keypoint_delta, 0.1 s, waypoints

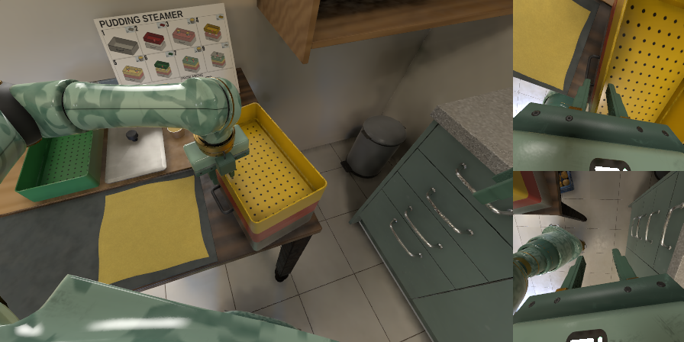R 379 313 188, -10 99 14, 84 1 54, 50. L -77 427 289, -4 100 9, 87 -1 49, 30. Base. Head 12 55. Camera 1353, 0 82 57, 100 0 0

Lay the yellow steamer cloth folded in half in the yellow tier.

R500500500501500500500500501 L500479499499500502500501501 B500500500 E501500
